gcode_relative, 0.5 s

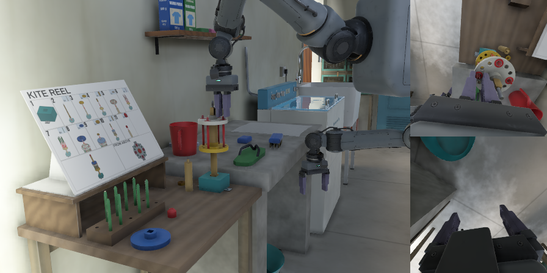R 389 51 598, 0 0 -100, 0 -100 0, 94. L 262 491 964, 0 -1 -100, 72 69 -1, 17. Base. Camera -897 925 1147, 93 -30 -21, -31 -95 -3

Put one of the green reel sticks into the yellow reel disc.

T2 G91 G1 X-35.6 Y75.5 Z2.8 A0.5 B-0.1 C8.2 S19.5
